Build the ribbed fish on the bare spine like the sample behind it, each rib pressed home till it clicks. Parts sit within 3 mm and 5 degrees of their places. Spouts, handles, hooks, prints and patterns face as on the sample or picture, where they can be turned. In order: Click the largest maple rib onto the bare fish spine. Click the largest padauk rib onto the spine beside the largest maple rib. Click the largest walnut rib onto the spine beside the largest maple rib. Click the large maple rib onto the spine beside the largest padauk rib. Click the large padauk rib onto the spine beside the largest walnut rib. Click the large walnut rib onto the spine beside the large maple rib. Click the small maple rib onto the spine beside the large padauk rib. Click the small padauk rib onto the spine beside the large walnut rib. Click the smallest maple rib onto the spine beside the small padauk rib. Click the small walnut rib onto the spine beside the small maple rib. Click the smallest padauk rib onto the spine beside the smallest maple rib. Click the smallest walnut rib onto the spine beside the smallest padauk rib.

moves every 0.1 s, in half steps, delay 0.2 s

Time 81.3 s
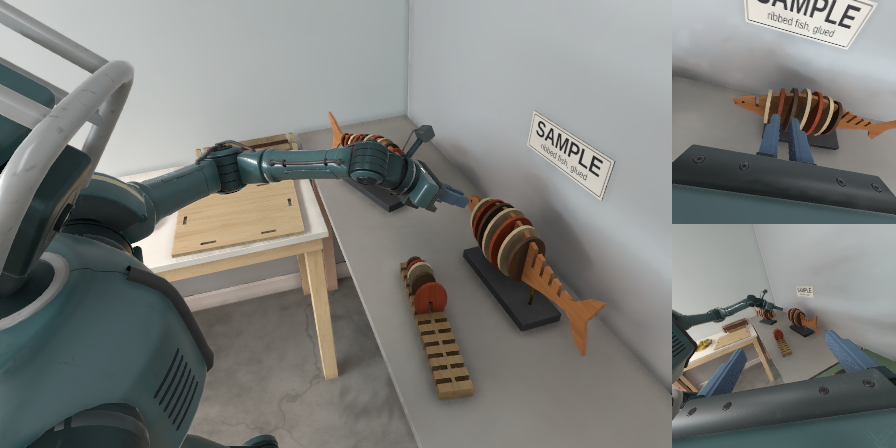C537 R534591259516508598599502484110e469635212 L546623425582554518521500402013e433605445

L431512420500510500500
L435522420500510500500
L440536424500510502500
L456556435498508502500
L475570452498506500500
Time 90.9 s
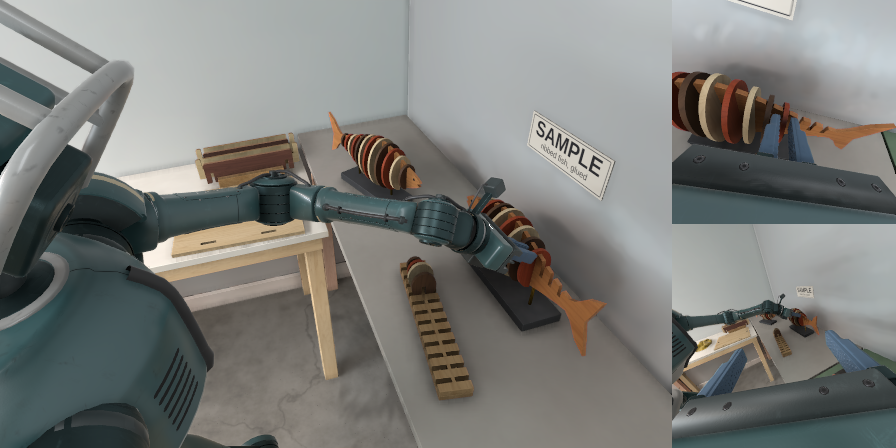C537 R534591259516508598599502484110e469635212 L572629401581554522526499404013e462609423

L421478519500506502500e441506555
L406490524500508500500e424510562
L400500528500508500500
L400502530500508500500
L400506528500510500500
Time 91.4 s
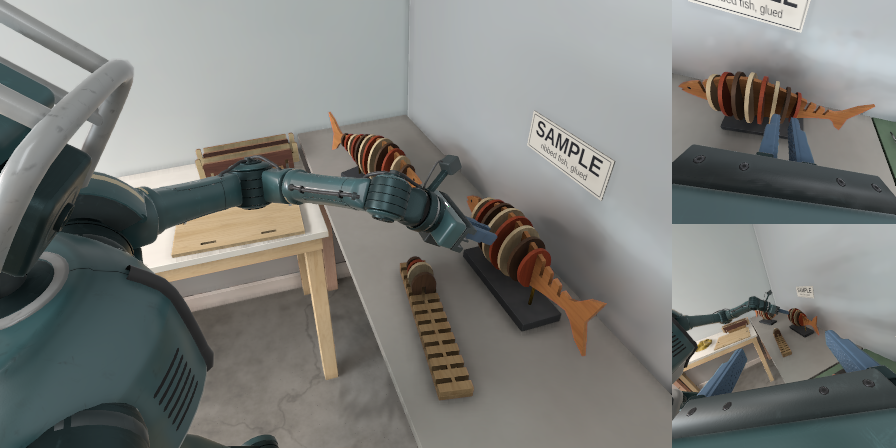C537 R534591259516508598599502484110e469635212 L552624406582555518522499402013e446609437

L402514528500510500500
L408532529500510500500
L418550525500510500500
L443570521500508502500
L471578514500506500500
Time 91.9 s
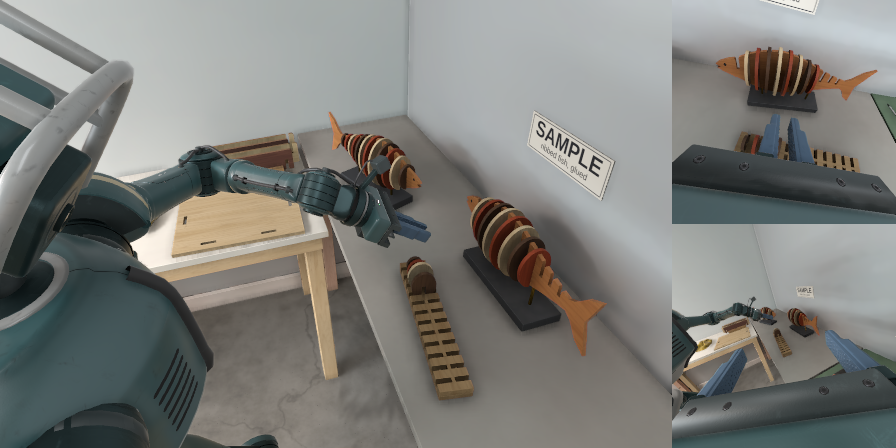C537 R534591259516508598599502484110e469635211 L527630413583554511513500401013e418608448

L492568508
L502548504
L504524500
hold
hold
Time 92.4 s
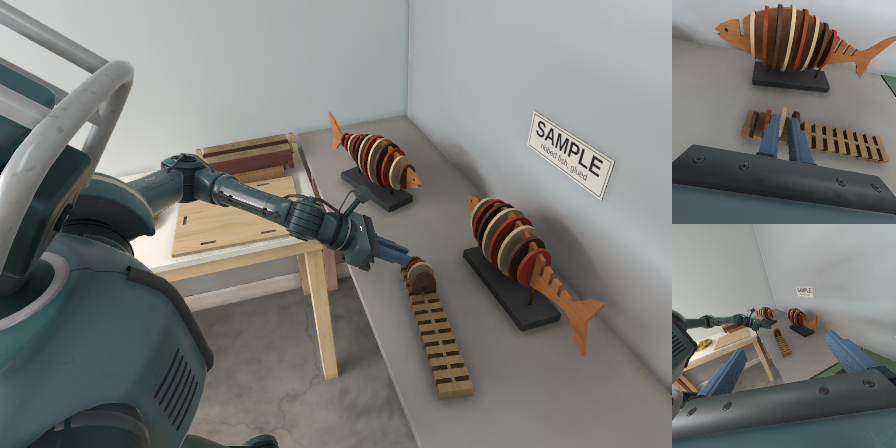C537 R534591259516508598599502484110e469635211 L523645416584554509510500401013e412612448

L500500500
L500502500
L504514500
L508530500498502502500
L512544501
L516550503500500500500
L514546501
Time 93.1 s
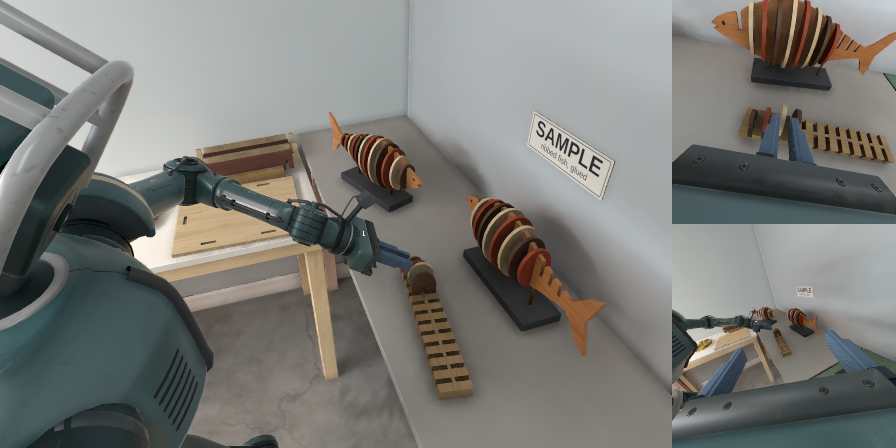C537 R534591259516508598599502484110e469635212 L525651416583555507509499400013e413614447

L510536501
L506520500
hold
hold
hold
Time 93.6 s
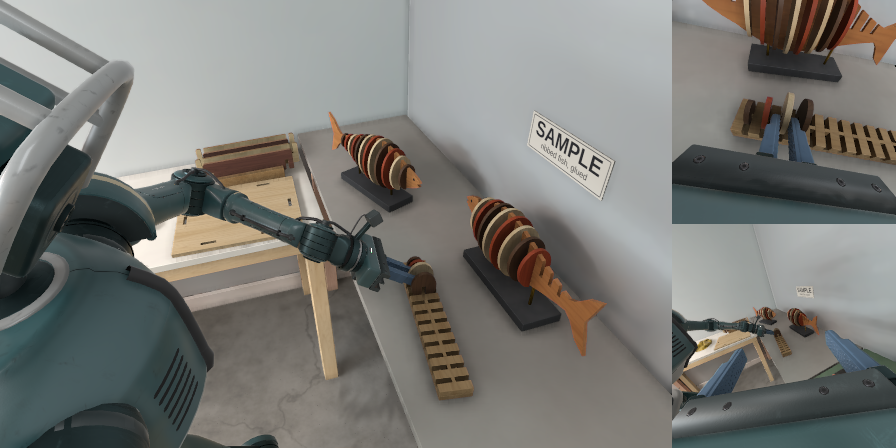C537 R534591259516508598599502484110e469635212 L527658416584554508510500400013e415618445

L500500500500500500487
hold
hold
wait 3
L500490500
L500472500
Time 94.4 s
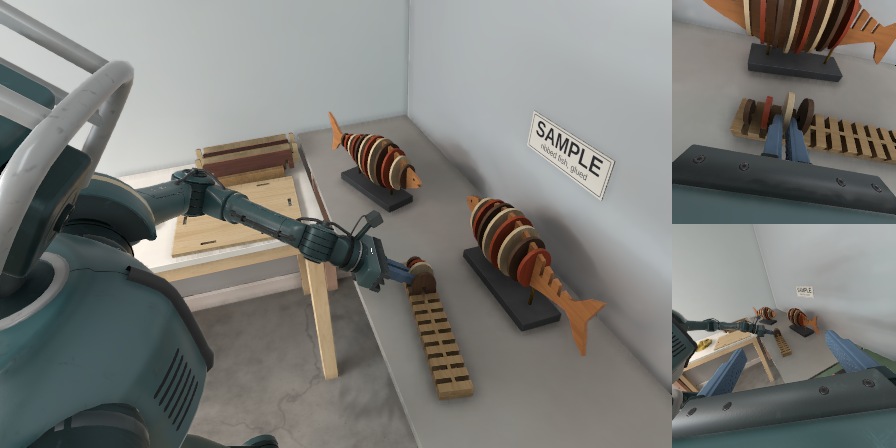C537 R534591259516508598599502484110e469635212 L527658416584554508510500400007e415618445

L500452502
L500438500
L502424500
L506414498500498500500
L520408493500496500500
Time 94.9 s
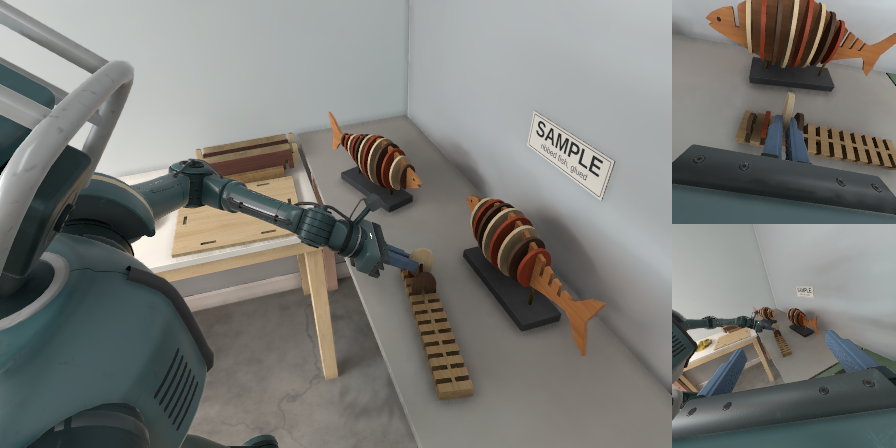C537 R534591259516508598599502484110e469635212 L528643416584554508510500400007e416612447

L539404486500492500500
L559416478500490500500
L578436469500490500500
L592458461500492500500
L599478460500492500500
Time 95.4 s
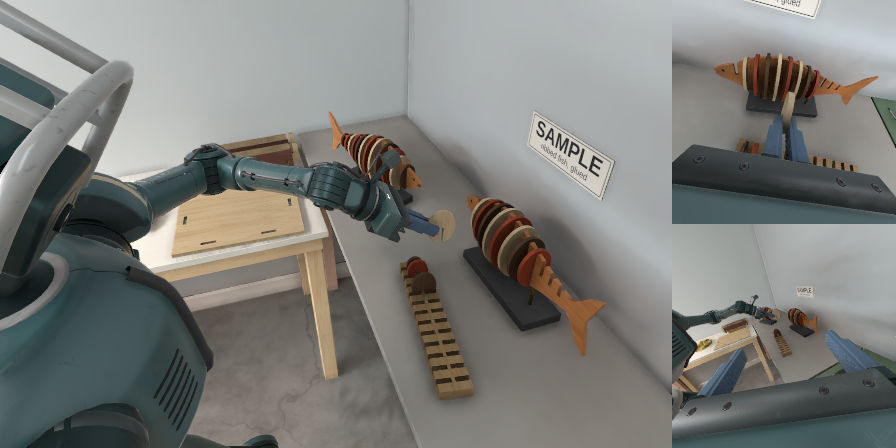C537 R534591259516508598599502484110e469635212 L542621410582555514517499401007e433606445

L601492460500490500500
L603500460500490498500
L601506458502492498500
L599512460502494498500
L578520469500494500500
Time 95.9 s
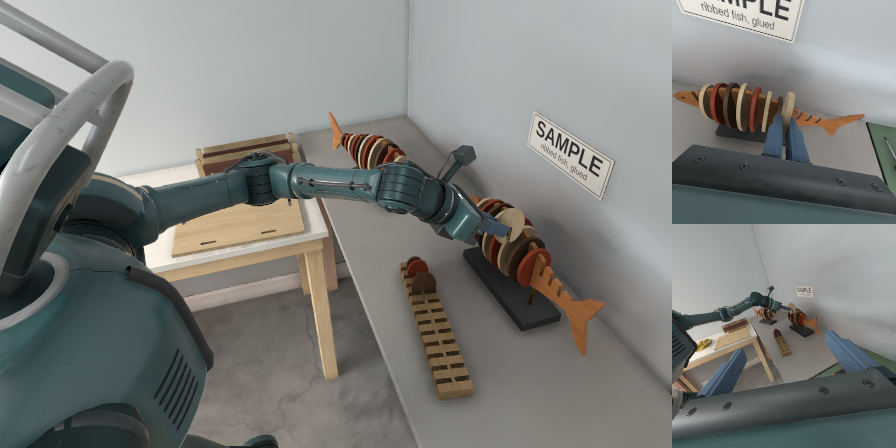C537 R534591259516508598599502484110e469635211 L567620400581555520524499403007e459605427

L541530482
L514530495500500498500
hold
hold
hold
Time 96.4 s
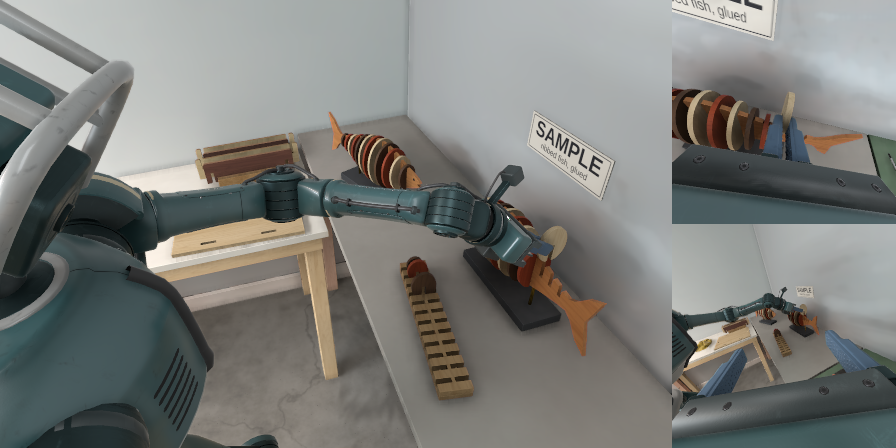C537 R534591259516508598599502484110e469635212 L578625396581555522527500404007e467605417

hold
L498516500
L498530500
L498544500
L500550500
L500546498
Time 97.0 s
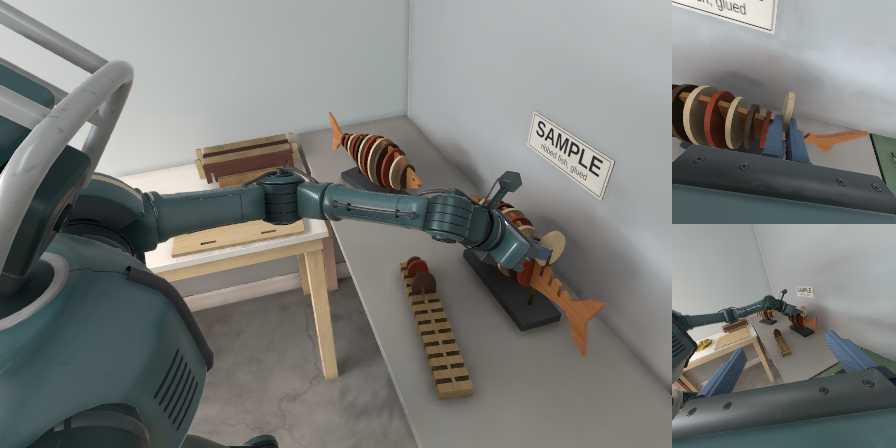C537 R534591259516508598599502484110e469635212 L578631396581555522527500404007e466608417

L500534498
L500518500500500502500
hold
hold
hold
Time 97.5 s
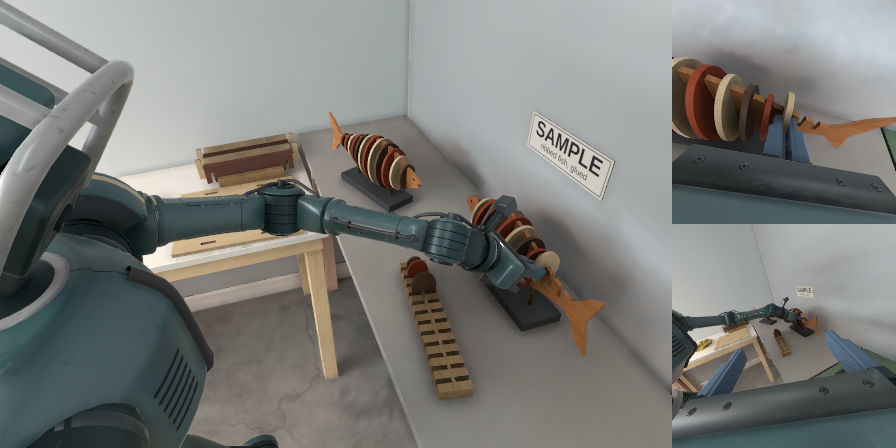C537 R534591259516508598599502484110e469635212 L578639395580555522527500404007e466611416

L500516500
L500532500
L500534500
L500526500
L498530500498500504500
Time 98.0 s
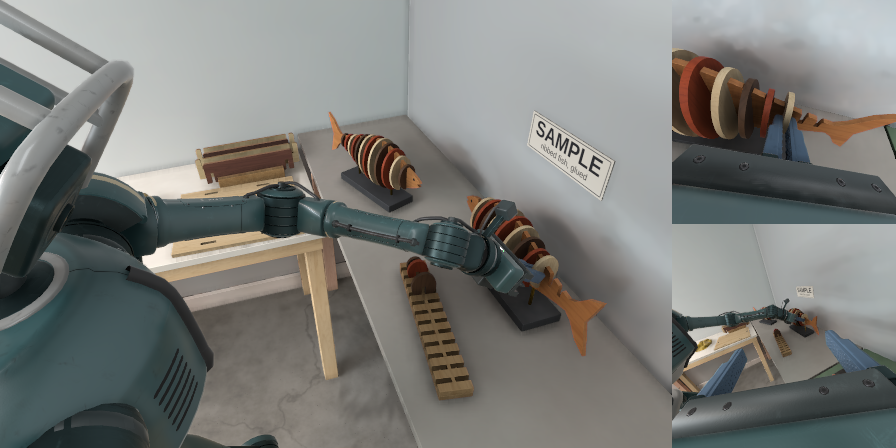C537 R534591259516508598599502484110e469635212 L578643395580555522527500404007e466613415

L498548500495500510500
L498564500495500516500
L496576500495500518500
L496580500
hold
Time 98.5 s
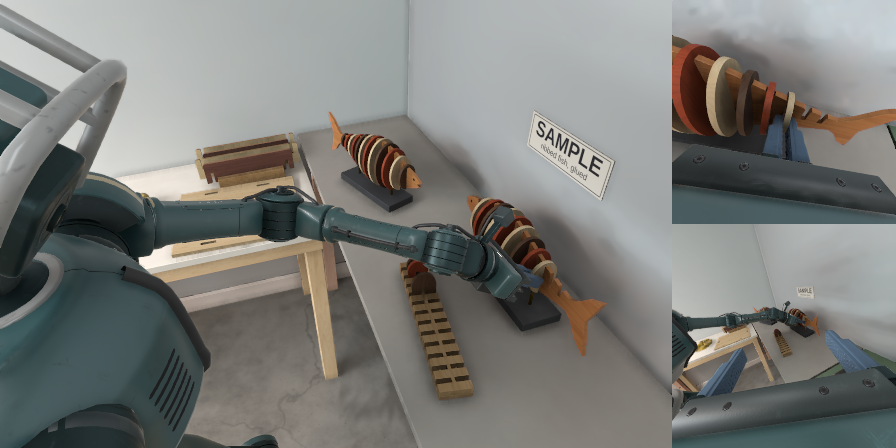C537 R533591259516508598599502484110e468635212 L578644395581555522526499404008e466614415

hold
hold
L498544500497500510500
L498522500500500504500
L500508500500500500500
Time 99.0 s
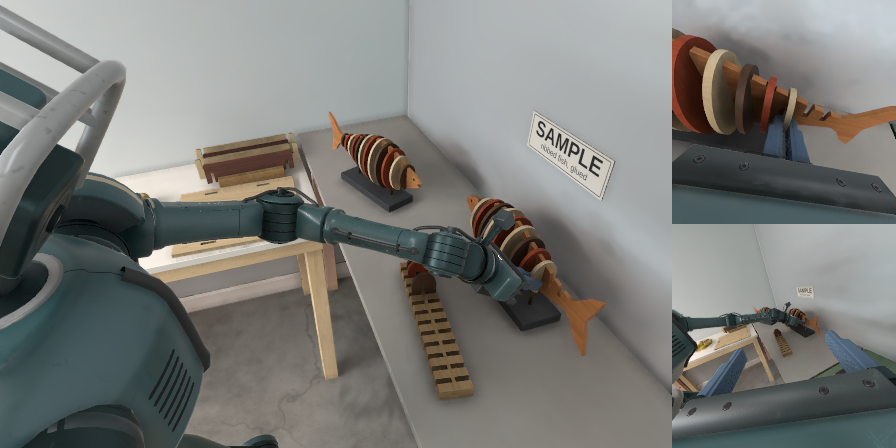C537 R533591259516508598599502484110e468635212 L578646395580556522526500404007e466615414

L500496500500500498500
L500494500
hold
hold
L500494500500500498510
L500494500500500498507
